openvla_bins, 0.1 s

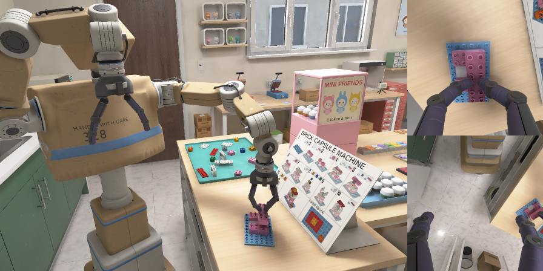R -216 -8 696, 4 94 33, 79 -23 57, 126, tips 0 -74 146, 0 74 147. L 205 250 924, 3 94 33, 99 2 -15, 6, tips 0 12 146, 0 -11 147. Base. Camera 629, -4 -94 -33

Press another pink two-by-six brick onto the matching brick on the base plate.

128 128 128 128 128 128 255 128 128 128 128 128 128 128 130 127 128 128 128 0 128 128 128 128 128 128 128 128 128
